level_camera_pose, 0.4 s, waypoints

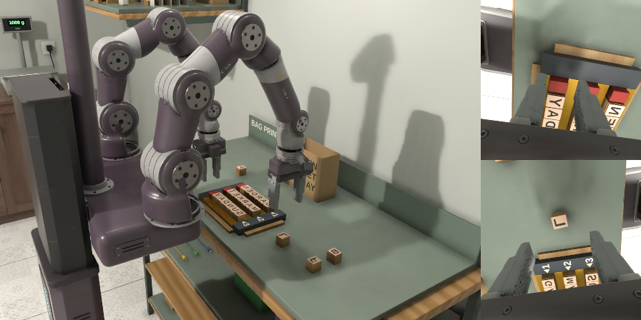R 130 566 1029, -1 100 0, -84 -1 -55, 70. L -88 616 1280, 1 100 -1, 85 0 53, 36. Base. Camera 1526, 1 40 92, 100 -2 0
R532642507499600500416499445070 L478654570501600499585500553036 B500500500

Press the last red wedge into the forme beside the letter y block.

R532642508499600500416499445070 L466644587500600500585500553070
